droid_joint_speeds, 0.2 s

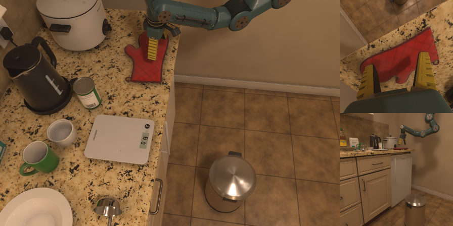R joints -43 -32 89 61 -2 -115 -142, 303 184 991, 5 -1 -100, -7 100 -1, 92. Torso joints 351. Base. Camera -63 851 1760, 23 -46 -86, -92 -39 -3

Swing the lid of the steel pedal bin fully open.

[0.00, -0.01, 0.00, 0.01, 0.00, 0.00, 0.00, 0.00, 0.000, 0.024, -0.087, 0.23]
